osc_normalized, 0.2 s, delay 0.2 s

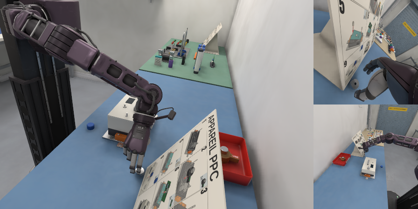R 630 -262 915, -1 1 -100, 21 -98 -1, 52, tips 13 7 105, 20 71 105, 5 71 105, -8 34 56, -18 33 50. Base. Camera 806 -632 1358, -31 80 -50, 90 42 11

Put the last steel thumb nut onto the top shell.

[0.000, 0.000, 0.000, 0.000, 0.000, 0.000, -0.29, 0.000, 0.000, 0.000, 0.000, 0.000, 0.000, 0.000, 0.000, 0.000, 0.000, 0.000, 0.000, 0.000, 0.000, 0.000, 0.000, 0.000, 0.000]
